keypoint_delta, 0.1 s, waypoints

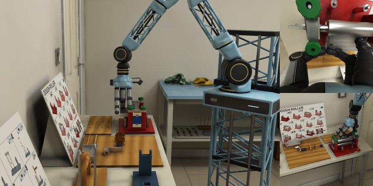R -79 466 1756, 2 99 -17, 6 -17 -98, 0, tips 0 -12 157, 30 97 176, 0 8 159, -30 103 174. Base. Camera 1404, 0 21 98, 100 -2 0

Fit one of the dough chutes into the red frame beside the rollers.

R499504501502501498502500498t500511493i500499500m500482488r500505497 B499500500
